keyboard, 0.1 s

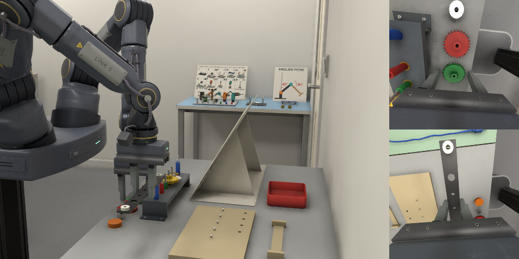R -115 356 987, 0 100 0, -97 0 24, 27. L -168 463 1238, 0 100 0, -97 0 23, 68. Base. Camera 1257, 0 21 98, 100 -1 0

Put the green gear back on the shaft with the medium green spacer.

R> x27 L> x21
